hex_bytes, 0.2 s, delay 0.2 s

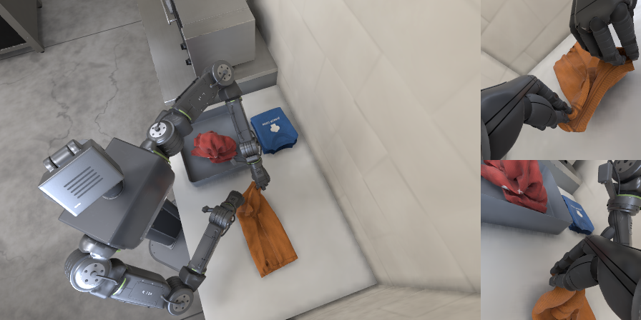R -84 1113 287, 3 100 5, 41 -5 91, 1, tips 13 31 106, 19 43 106, 4 46 106, -11 39 103, -23 40 91. L 24 1112 356, 4 100 -9, -43 10 90, 0, tips 10 -37 105, 19 -44 106, 3 -47 105, -11 -38 102, -23 -40 91. Base. Camera 1208, -5 92 40, 100 5 0

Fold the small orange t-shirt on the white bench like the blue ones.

77978577380380281CFFF8008008008008008008008008008008008008008008007FA7517887E07F87DDFFF800800800800800800800800800800800800800800800800800800
